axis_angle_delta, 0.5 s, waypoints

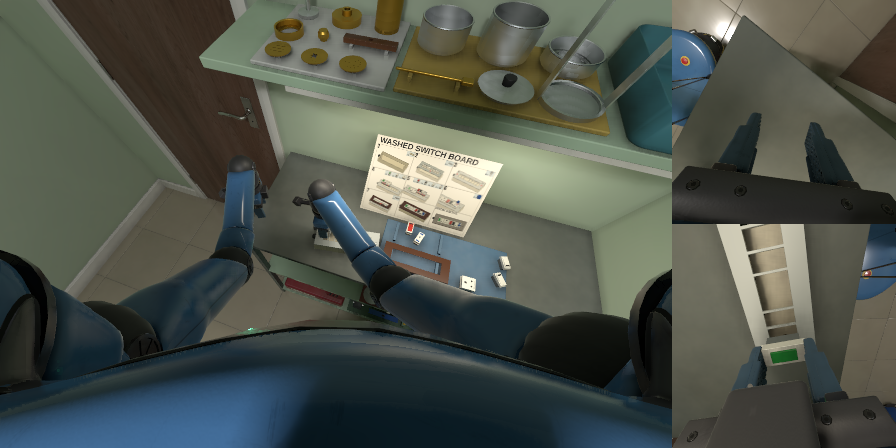R 506 49 940, 0 0 -100, -99 15 0, 44. L 585 288 943, 0 0 -100, 99 15 0, 50. Base. Camera 94 1 1752, 47 1 -88, 2 -100 0

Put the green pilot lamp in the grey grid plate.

right position: 0.2 0.0 0.0; rotation: 0.34 0.55 -0.77 0.1; gripper: 3.0
left position: 0.1 0.0 0.0
base: 0.0 0.1 0.0
